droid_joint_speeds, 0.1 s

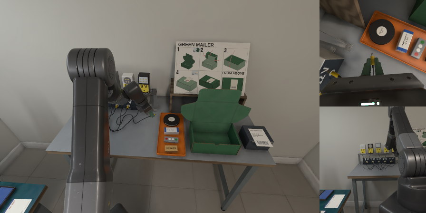R joints 45 54 76 -34 44 89, 404 -542 70, -15 -40 -91, -94 35 0, 11. Torso joints 443. Base. Head -47 39. Camera -110 -65 696, 53 -57 -63, -73 -68 0

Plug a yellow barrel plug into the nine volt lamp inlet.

[0.00, -0.30, 0.25, 0.15, -0.37, -1.04, 1.00, 0.000, 0.000, 0.000, 0.00, 0.00, 0.00]
